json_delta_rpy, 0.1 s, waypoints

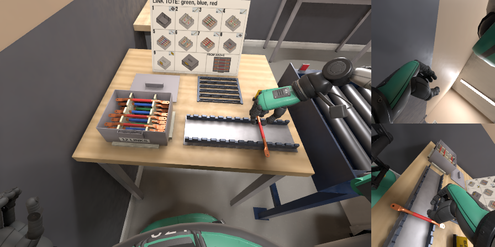R 380 -310 69, 0 0 -100, 32 95 1, 6, tips 15 32 124, 16 62 125, 7 44 74, -10 40 66, -22 39 60. L 205 245 193, 65 -45 61, -16 -87 -46, 21, tips 15 -29 124, 21 -64 126, 4 -65 125, -12 -65 122, -28 -67 110. Base. Head -10 49. Camera 113 -13 482, 58 -11 -81, -17 -99 1

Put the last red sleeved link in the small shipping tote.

{"right": {"position": {"x": -6.0, "y": -23.3, "z": -14.0}, "rotation": {"roll": -0.4, "pitch": 0.6, "yaw": 4.5}, "grip": 0.07, "thumb": {"thumb_x": 0.0, "thumb_y": -0.1, "thumb_z": 0.0}, "index": {"index_x": -0.2, "index_y": 0.1, "index_z": 1.0}, "middle": {"middle_x": 0.0, "middle_y": -0.2, "middle_z": -0.1}, "ring": {"ring_x": 0.0, "ring_y": -0.1, "ring_z": -0.5}, "little": {"little_x": 0.4, "little_y": -0.2, "little_z": -0.2}}, "left": {"position": {"x": -0.6, "y": -0.3, "z": -0.1}, "thumb": {"thumb_x": 0.1, "thumb_y": 0.0, "thumb_z": 0.0}, "little": {"little_x": 0.0, "little_y": 0.1, "little_z": 0.0}}, "base": {"forward": 0.1, "left": 0.4, "turn_left": 0.0}, "head": {"pan": 0.3, "tilt": -0.3}}
